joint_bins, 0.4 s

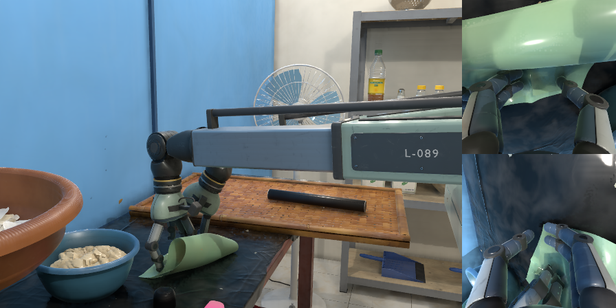R joints -6 81 155 5 -52 163, 733 -84 24, 49 12 -87, -80 -33 -50, 15, tips 0 -17 145, 12 16 147, -12 16 147. L joints -14 85 266 -2 -89 -92, 696 20 19, -7 5 -100, 27 96 3, 53, tips 0 37 146, 12 -34 146, -12 -33 146. Torso joints 563. Camera 256 807 415, 35 -92 -18, -93 -36 0

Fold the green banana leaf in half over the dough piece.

128 128 128 128 128 128 43 128 128 128 128 128 128 128 128 128 132 127 125 138 129 149 96 128 126 128 128 128 128 128 128 128 128
